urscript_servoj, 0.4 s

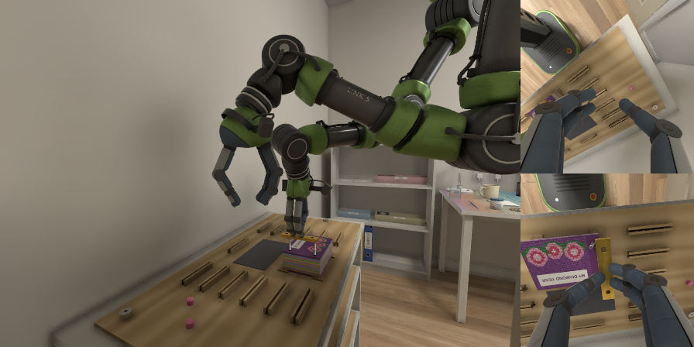R joints -49 31 55 -24 -112 -44, 450 153 134, 0 8 -100, 0 100 8, 4, tips 0 -11 144, 12 10 146, -12 10 146. L joints 17 -1 121 -19 -85 -153, 459 379 270, -1 -1 -100, 66 75 -1, 32, tips 0 25 145, 12 -24 147, -12 -24 147. Torso joints 790. Base. Camera 242 731 357, 48 -87 -11, -88 -48 -3
servoj([-0.8568, 0.5347, 0.9546, -0.4154, -1.9470, -0.7736]) # right
rq_move(246) # right
set_thumb([0.000, -0.011, 0.144]) # right
set_index([0.012, 0.010, 0.146]) # right
set_middle([-0.012, 0.010, 0.146]) # right
servoj([0.3052, -0.0178, 2.1127, -0.3384, -1.4825, -2.6746]) # left
rq_move(190) # left
set_thumb([0.000, 0.025, 0.145]) # left
set_index([0.012, -0.024, 0.147]) # left
set_middle([-0.012, -0.024, 0.147]) # left
set_torso([0.790])
set_base([0.000, 0.000, 0.0000])

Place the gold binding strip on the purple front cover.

servoj([-0.8523, 0.5106, 0.9877, -0.4309, -1.9553, -0.7814]) # right
rq_move(255) # right
set_thumb([0.000, -0.001, 0.139]) # right
set_index([0.012, 0.000, 0.142]) # right
set_middle([-0.012, 0.001, 0.142]) # right
rq_move(191) # left
set_thumb([0.000, 0.025, 0.146]) # left
set_base([0.000, 0.000, 0.0001])
